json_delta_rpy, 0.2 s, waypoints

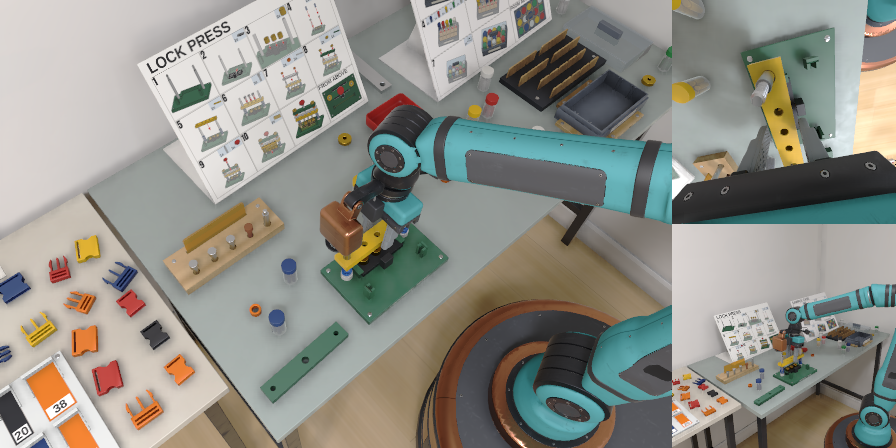R 493 27 88, 5 13 -99, -93 36 0, 40. Camera 304 525 949, 26 -47 -84, -88 -48 0

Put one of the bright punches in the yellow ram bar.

{"arm": {"position": {"x": 0.2, "y": 0.1, "z": 3.5}, "rotation": {"roll": -0.1, "pitch": 0.0, "yaw": -0.8}}}
